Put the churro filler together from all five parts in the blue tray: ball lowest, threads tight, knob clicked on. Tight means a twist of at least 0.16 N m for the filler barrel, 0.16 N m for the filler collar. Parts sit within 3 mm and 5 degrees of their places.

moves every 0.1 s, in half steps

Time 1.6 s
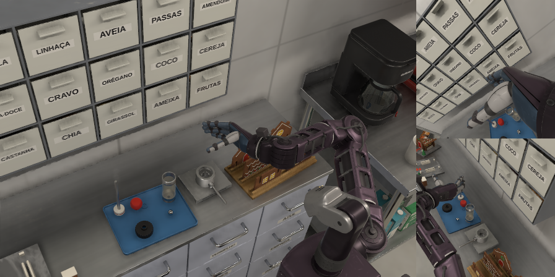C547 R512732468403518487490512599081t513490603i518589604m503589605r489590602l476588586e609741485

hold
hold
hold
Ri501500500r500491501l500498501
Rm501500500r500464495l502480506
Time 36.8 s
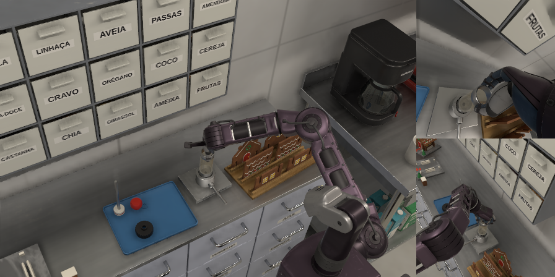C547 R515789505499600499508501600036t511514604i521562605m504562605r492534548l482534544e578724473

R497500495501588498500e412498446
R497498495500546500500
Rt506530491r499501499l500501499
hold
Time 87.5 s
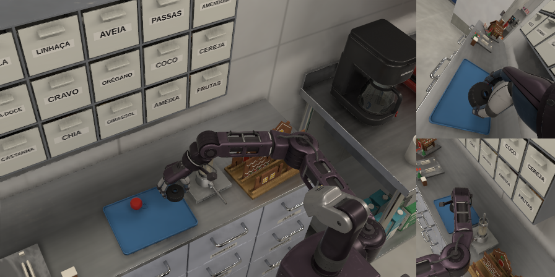C547 R492794471500600500404500473047t513509605i520569605m505568605r492534549l482533544e580755481

R546418567500484500500
R549426572500484500500
R553428575500484500500e525466505
R553430575501484498500e516446500
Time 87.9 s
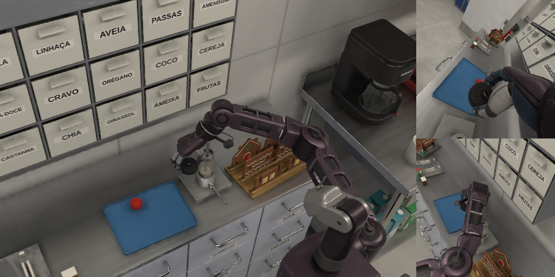C547 R502779486500600500407500463047t513509605i520569605m505568605r491535548l482534544e586749483

R554430573500484497500e511436493
R551444570501484498500e499442492
R544468563501482498500e489456488
R536490553501484498500e484458484
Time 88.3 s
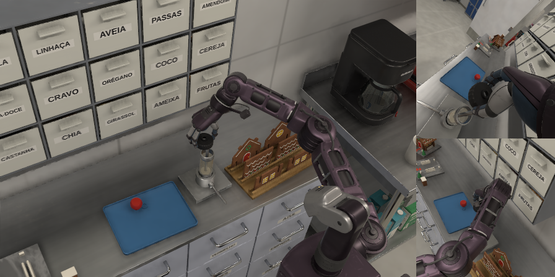C547 R512768500500600500412500452047t513509605i520569605m505568605r491535548l482534544e587738482

R523510532500488500500e490472490
R508522512500492500500e497492495
R501520498501496498500e500506500
Re500504500
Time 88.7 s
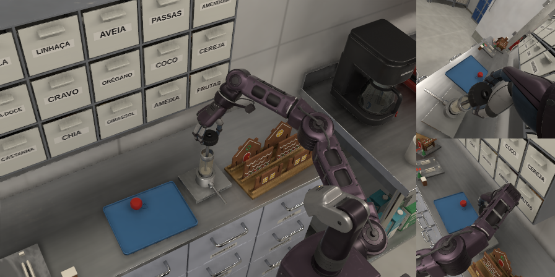C547 R515771505500600500415500447047t513509605i520569605m505568605r491535548l482534544e585735480

hold
hold
R500500497
hold
R498502496
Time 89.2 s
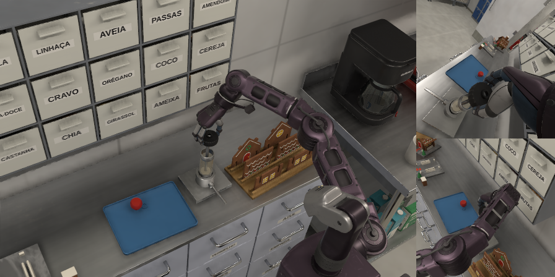C547 R515771505501600500415501447047t513509605i520569605m505568605r491535548l482534544e585735480

R497506495
R497510495
R498510496
R498510496
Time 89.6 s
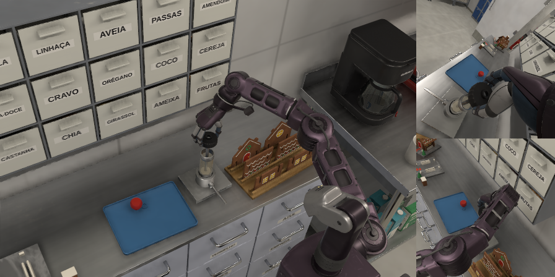C547 R515773505501600500415501447047t513509605i520569605m505568605r491535548l482534544e585736481

R498510496
R498510496
R500510497
R500510497
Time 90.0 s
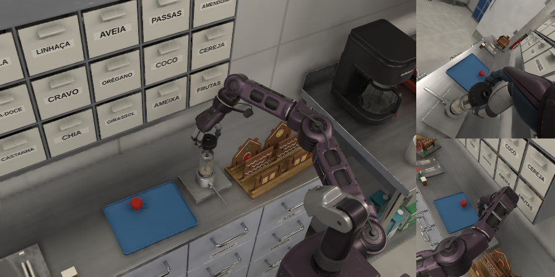C547 R514775505501600500415501447047t513509605i520569605m505568605r491535548l482534544e585737481

R500508497
R498508496
R498510496
R500510497
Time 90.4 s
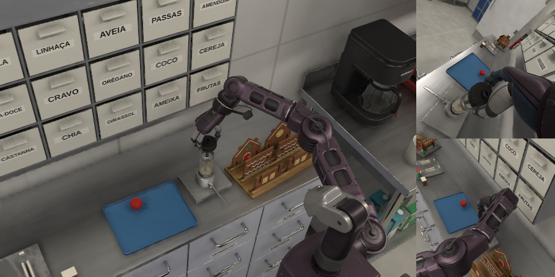C547 R514777505501600500415501447047t513509605i520569605m505568605r491535548l482534544e586738481

R500510497
R500510497t500523496m501487497r500501499l500501499
R500510497
R500508497
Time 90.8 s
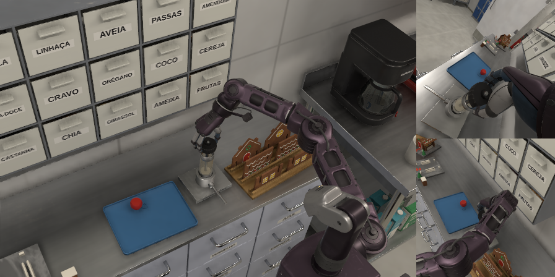C547 R514780505501600500415501447047t512509605i520568605m505568605r491535547l482535543e586740482

R500508497
R500508497
R500508497
R501508496
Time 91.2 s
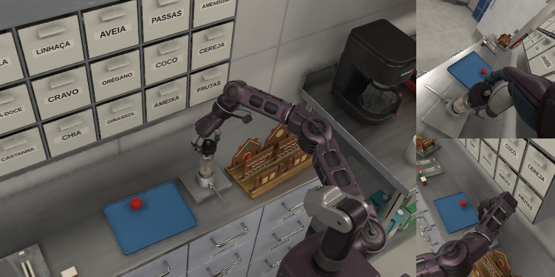C547 R514781505501600500415501447047t511509605i520568605m506568605r491536547l482535543e586741482

R501510496
R500510497
R500510497
R500510497t503524496m500487496r500501500
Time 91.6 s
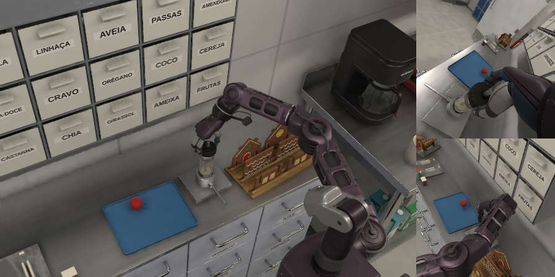C547 R514784505501600500415501447047t511509605i520568605m506568605r491536547l482535543e587742482

R500510497
R500508497
R500508497
R500510497
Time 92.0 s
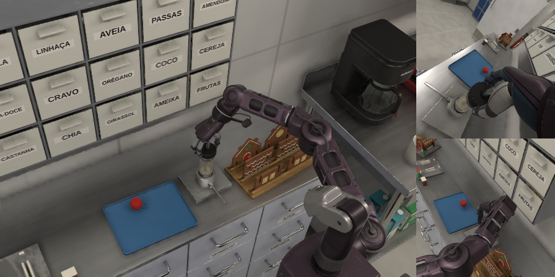C547 R515786505501600500415501447047t513508605i520568605m506568605r492536547l482535543e587743483

R500510497e500502500
R500508497e501498498
hold
R500498497
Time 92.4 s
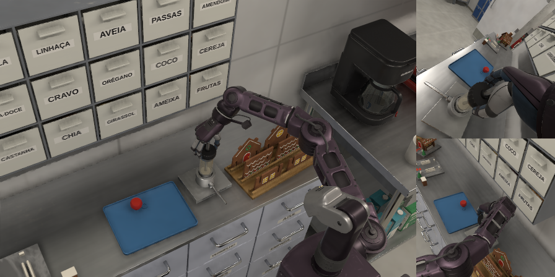C547 R515787505501600500415501447047t513508605i520568605m506568605r492536547l482535543e587743483

hold
hold
hold
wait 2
R500500497500506503500t502528494i498486498m500486496
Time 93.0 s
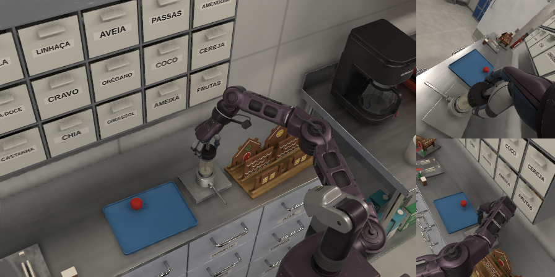C547 R514787505501600500415501447047t513508605i520568605m506568605r492536547l482535543e587743483

R500500497500512503500t502531493i498485498m500485496
R500498497502524501500m500484496
R500500497500538500500
R500500497500570500500
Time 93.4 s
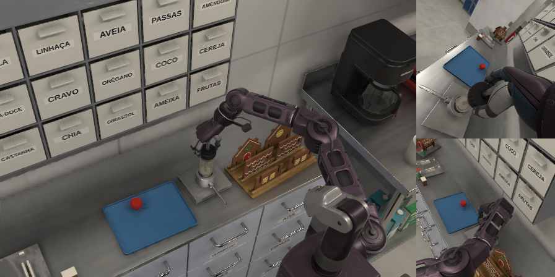C547 R515787505500600500408500460047t512509605i520568605m506568605r492536547l482535543e592741484

R501500498500596500500
R500500497502606501500e532408477
R498500496499604502500
R499500494499598502500e454380436
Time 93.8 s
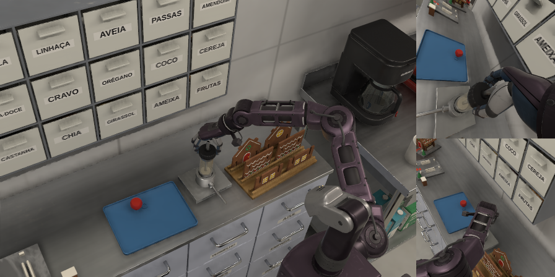C547 R515787505500600500403500526046t512509605i520568605m506568605r491536547l482535543e598725480

R501500496500590500500e436398429
R501500496500586500500t506531493e439434442
R501500496500596500500e445470463
R500500497500608500500e449502484
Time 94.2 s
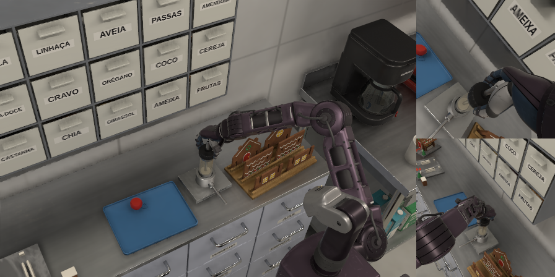C547 R515787505500600499436500577046t511509605i520568606m506568605r492536547l482535543e587711469

R500500497501616498500e446530499
R498500496501620498500e440554510
R498500496501622498500
R498500496501618498500
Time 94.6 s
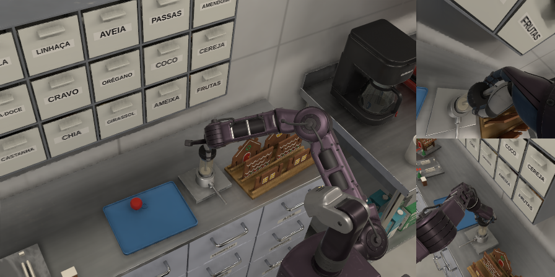C547 R516787505499600500510500599046t513508605i520568606m506567605r492536547l482535543e576718469

R497500495501582498500e429528473
R497500495501540498500
hold
R498500496498502499500
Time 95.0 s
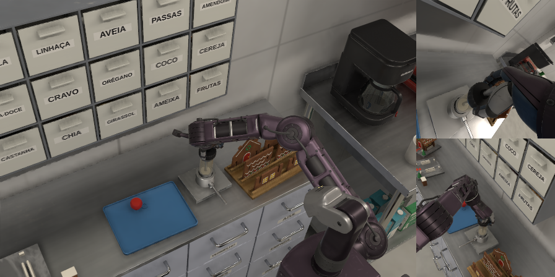C547 R516787505500600501546499589046t512508605i520568606m506567605r492536547l482535543e567722465

hold
hold
Rt503520498i499491499m499490498
R497500497500496500500t501503500i500498500m500498500
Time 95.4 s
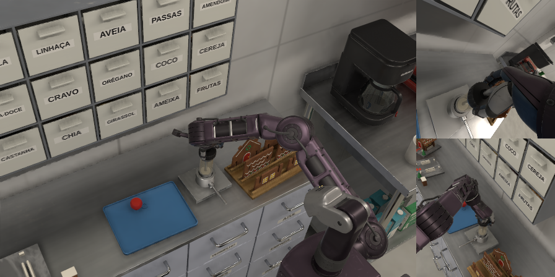C547 R515787505500600500546500589047t512508605i520568606m505567605r492536547l482535543e567722465

R495500496500486500500t500498500i500502500m500502500
R495500496500472500500t500496500i500504500m501504500
R495500496500444500500t500493500i500507500m501507500r500499501l500500501
R497500497500416500500i500508500m500508500r500500503e573486534
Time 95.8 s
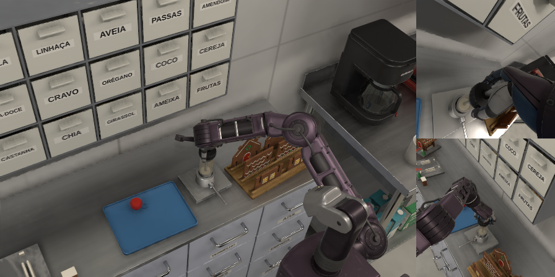C547 R515787505500600500520500598058t512503605i520574606m506573605r492536548l482535543e571720467

R501498496500400500500t500497500i500505500r500499504l500499503e594502549
R503496497500396500500i500501500m499502500l501497504
R501498498500396500500t500501500r500498505l501498505
R501498498500396500500l500500503
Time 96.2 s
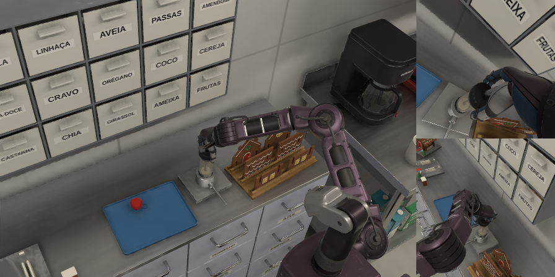C547 R515787504501600500452500588063t512501605i520577606m505577605r492534553l482532548e588721476

R500500497500396500500m500499500l500500502
R501498498499396502500r500500502l500500501
R501500498499400502500l500500501e542554527
R500498500499404502500l500500501
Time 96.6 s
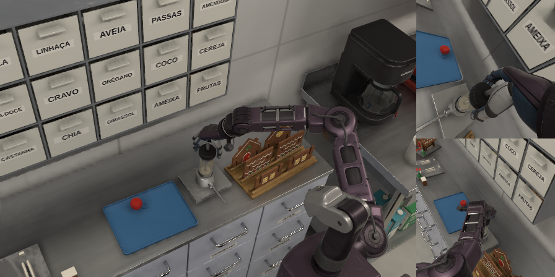C547 R515787504501600500407501536062t512502605i520576606m505576605r492534555l482533549e600730482

R498500499500402500500
R500500500500398500500
R501500498500396500500t501501500
R500500497499398502500e427546494
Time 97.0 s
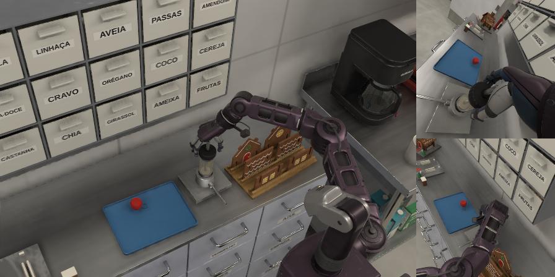C547 R515787505501600500405500469062t512502605i520576606m505576605r492534555l482533550e597744485

R499500494499426502500
R497500495502464501500
hold
hold
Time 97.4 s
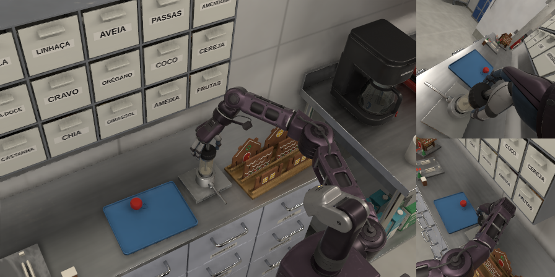C547 R515787504499600500415499447061t513503605i520576606m505576605r492534555l482533550e589747484

R501498498500502500500
Rt500504500i500497500m500495500
hold
R500498497501502498500t500504500i500497500m500495500
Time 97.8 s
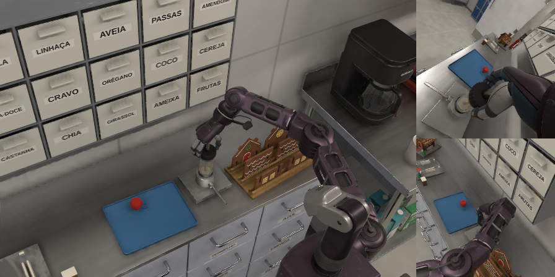C547 R515787505499600500415499447055t513506605i520574606m505572605r492534555l482533550e589747484

R500498497501504498500t500504500i500497500m500495500
R500498497500508500500t500504500i500497500m500495500
R498500496500512500500i500497500m500498500
R500500497500522500500t500499500i500496500m500501500
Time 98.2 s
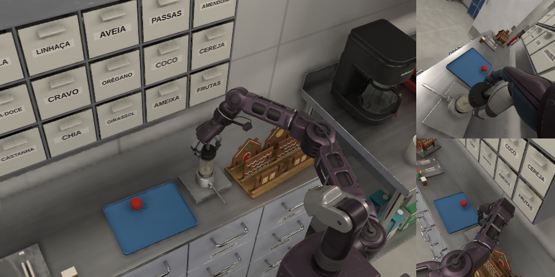C547 R515787505500600500412500453051t512507605i520571606m505570606r492534555l482533550e590747484

R500500497500540500500
R501498496500562500500i500501500m500499500e553470505
R500498497502584501500t501511499i499497499m500494499r500500499
R500498497502598501500t501522497i499490499m500489498r500500497l501501498
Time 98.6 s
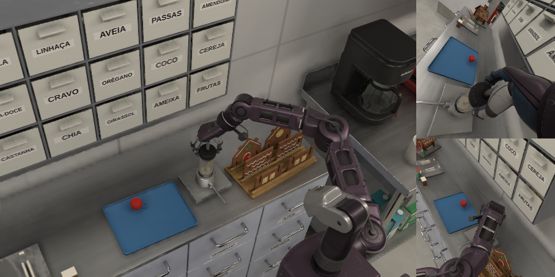C547 R515787505500600500400500497049t512508604i520570605m505570605r492534555l482533550e599742485

R500498497502602501500t502532494i498484498m500484496e518418481
R499498494499600502500t503529494
R499498494499600502500t503531493i498483498m499482496r500500498l501500498e473432473
R498498496499602502500r500500498
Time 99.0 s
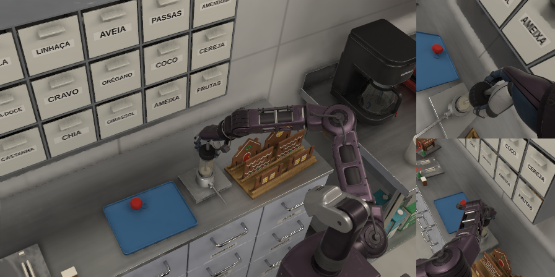C547 R515788505500600500420500560047t511510604i520569605m505569605r492534552l483533547e599727481

R498498496500606500500t505530493r500500498l500500498e447476479
R498498496500610500500
R498498496501614498500r500500498l500500498
R498498496501614498500e406492464
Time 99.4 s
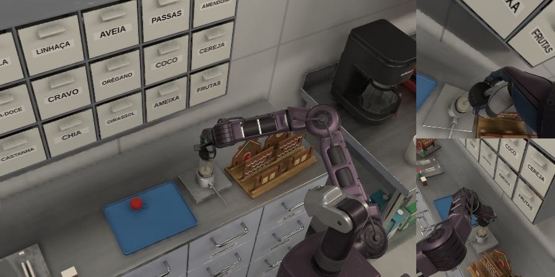C547 R515788505500600500482500598046t512509605i520569606m504568605r492534550l482533545e587723476

R498500496501612498500e401500457
R498500496501612498500t504532492m500484495r500501498l500501499e392498442
R498498496500584500500e415496446
R497498495500542500500
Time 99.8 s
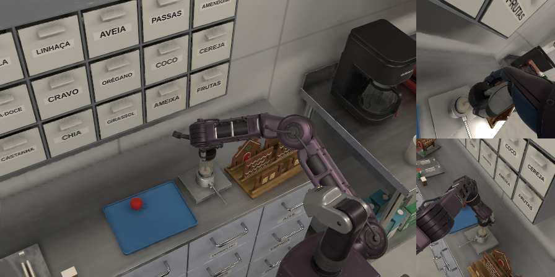C547 R515788505500600501544500590046t511509605i520568606m504568605r492535548l482534544e568722467

R498498496
Rr500501499l500501499
hold
Rt503521497i499490499m501490498
Rt501505500i500498500m500497500r500499500l500499501
R498498496498496499500t500498500i500502500m500501500r500499501l500499501
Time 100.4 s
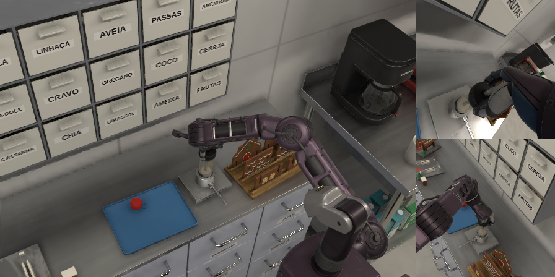C547 R515788505500600501546500589047t512508605i520569606m505568606r492535547l482535543e567722465

R498498496498486499500t500497500i500504500m500503500
R498498496500468500500t500493500i500507500m500506500r500500501
R498500496500436500500t501492499i500508499m501509499r500499503l500500502
R501500496500412500500t501496500i500504500l500499503e578488538
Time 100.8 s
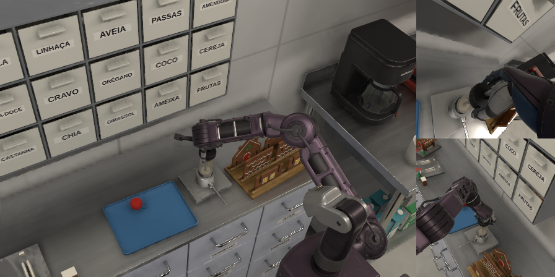C547 R515788505500600500525500597060t512502605i520575606m504574606r492534549l481534544e572720467

R501498496500400500500m501503500e596508553
R500498497499396502500t500502500i500499500m500499500r500500504
R500498497499394502500t500502500l501500501
R500500497500394500500m500499500l501499503
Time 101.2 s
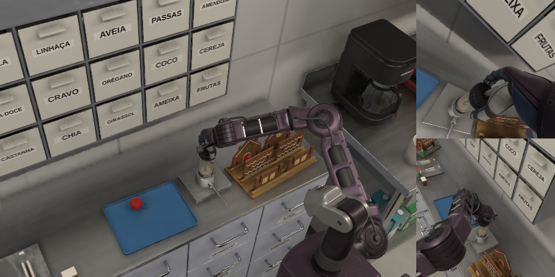C547 R515788505500600500456500590062t512502604i520576605m505577605r492534553l482533547e590722477

R500498497500396500500r500500502l500500501
R500500497500398500500l500500501
R501500498499400502500l500500501e538550523
R500500500499404502500
